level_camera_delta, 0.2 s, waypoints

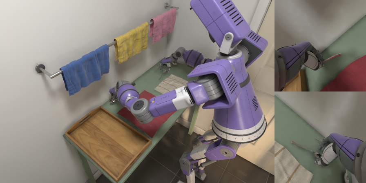R 212 943 1290, 0 100 0, -85 0 53, 39, tips 15 20 125, 24 74 125, 7 74 125, -10 41 66. L -158 925 936, 0 100 0, 66 0 -75, 0, tips 15 -40 124, 24 -53 125, 6 -53 125, -10 -43 56. Base. Camera 972, -1 68 74, 100 2 0

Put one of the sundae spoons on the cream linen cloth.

R500505501500499500499t500500500i500500500m500500500r500500500 L500500500t501493497i499503498m500502499r500500500
